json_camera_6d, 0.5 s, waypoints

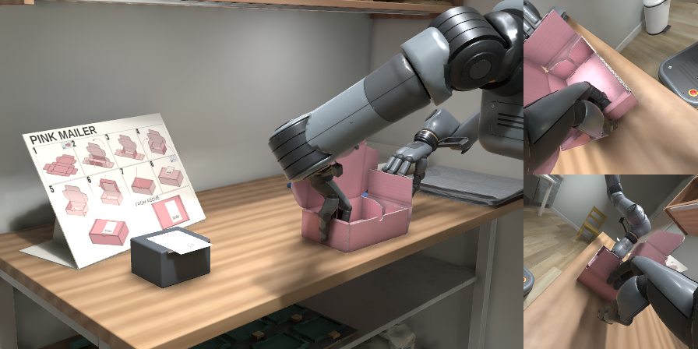R 365 39 1609, -25 97 5, -73 -15 -66, 48, tips 17 15 124, 26 79 125, 6 78 124, -15 79 121. L 150 142 1440, -27 96 3, -75 -19 -63, 5, tips 17 -41 122, 25 -63 123, 6 -63 122, -14 -61 121. Base. Camera 1292, 1 -97 -23
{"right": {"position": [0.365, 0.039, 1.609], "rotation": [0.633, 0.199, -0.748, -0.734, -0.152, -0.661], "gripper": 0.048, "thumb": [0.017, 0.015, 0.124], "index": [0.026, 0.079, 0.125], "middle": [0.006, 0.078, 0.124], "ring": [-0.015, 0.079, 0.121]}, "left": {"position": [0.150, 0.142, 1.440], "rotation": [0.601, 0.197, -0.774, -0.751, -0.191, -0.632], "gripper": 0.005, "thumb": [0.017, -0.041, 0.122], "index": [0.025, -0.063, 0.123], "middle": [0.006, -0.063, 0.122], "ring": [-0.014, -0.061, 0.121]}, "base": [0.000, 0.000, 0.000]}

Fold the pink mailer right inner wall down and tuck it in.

{"right": {"position": [0.345, 0.032, 1.595], "rotation": [0.678, 0.176, -0.713, -0.677, -0.228, -0.700], "gripper": 0.048, "thumb": [0.017, 0.015, 0.124], "index": [0.027, 0.078, 0.125], "middle": [0.006, 0.080, 0.125], "ring": [-0.016, 0.080, 0.121]}, "left": {"position": [0.147, 0.153, 1.438], "rotation": [0.600, 0.184, -0.779, -0.751, -0.204, -0.627], "gripper": 0.000, "thumb": [0.021, -0.069, 0.108], "index": [0.024, -0.049, 0.118], "middle": [0.006, -0.059, 0.121], "ring": [-0.014, -0.060, 0.120]}, "base": [0.000, 0.000, 0.000]}
